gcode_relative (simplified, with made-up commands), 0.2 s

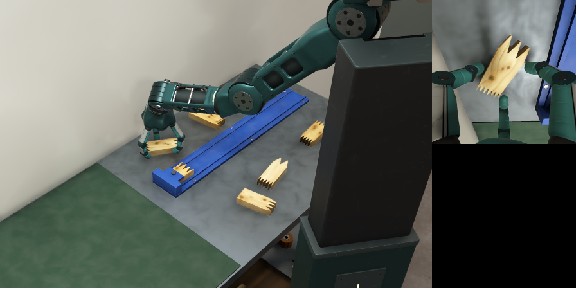R 433 370 21, 0 0 -100, -100 -9 0, 76, tips 0 -46 153, 41 23 152, -40 23 152. Base. Camera -944 503 1193, 75 -16 -64, -19 -98 3

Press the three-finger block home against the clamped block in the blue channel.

G91 G1 X-0.6 Y0.8 Z-2.1 A0.0 B0.0 C0.0 S54.4
M100 (thumb) 0.0 7.2 0.1
M100 (index) -5.0 -3.1 0.0
M100 (middle) 5.0 -3.1 0.1
